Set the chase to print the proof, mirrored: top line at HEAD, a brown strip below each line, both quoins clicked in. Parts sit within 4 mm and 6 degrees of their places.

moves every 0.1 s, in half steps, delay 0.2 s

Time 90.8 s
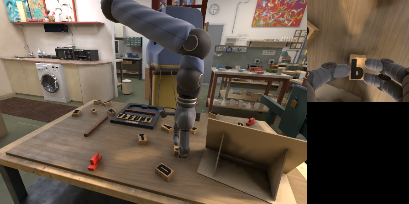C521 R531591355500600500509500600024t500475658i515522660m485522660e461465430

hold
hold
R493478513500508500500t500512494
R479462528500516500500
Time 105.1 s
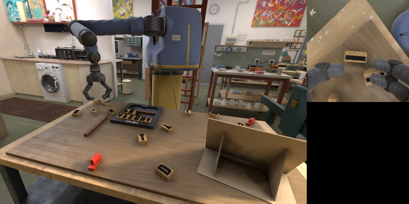C521 R415587468500600500586500551047t500464659i515534660m485534660e359476556

hold
hold
R502502504
R500508504e500492498
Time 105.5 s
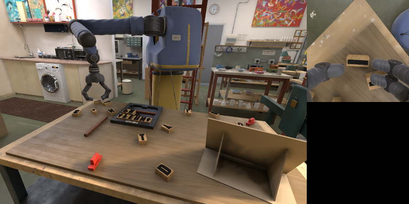C521 R414588468500600500586500550047t500464659i515534660m485534660e359475556

R500510504e500488496
R502510502t500503500i500496500m500496500e501488494
R502506502t500504500i500495500m500495500
R502502502m500495500
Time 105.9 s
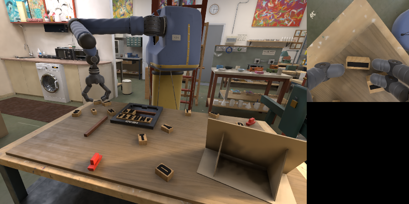C521 R414591468500600500586500550046t500465659i515534660m485533660e359473555

Rt500505500i500495500m500496500
Rt500502500i500499500m500499500
Rt500505498i500496499m500497499
Rt500509496i500493497m500494497
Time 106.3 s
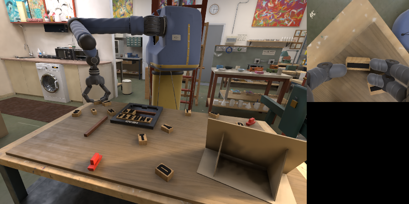C521 R414591468500600500586500551038t500468659i515530660m485528660e359473555

R502496502t500511495i500491496m500493497
Ri500490496
Rt500510496i500487495m500496499
Ri500486495
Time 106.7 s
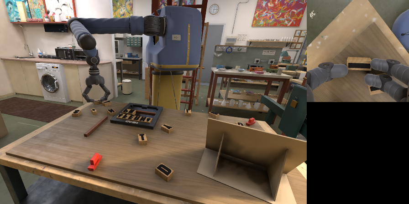C521 R414591468500600500586500551034t500471658i515533661m485522657e359473555

R502494502t500510496
R504478502t500509496i500487496m500499500e500492502
R510462497500498500500t500508497i500488496m500500501e498484500
R534454483500490500500t500506498i500489496m500502501
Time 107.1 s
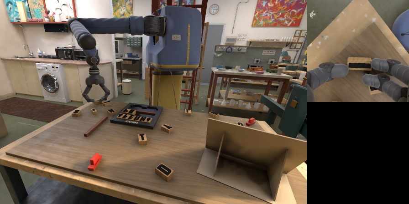C521 R414589468500600500586500550032t500472658i515533661m485520657e359472555

R559454470500482500500i500487496
R581466456500474500500
R592482451502470500500t500504498i500490497m500502501
R596490448502470500500t500503498i500492497m500503501
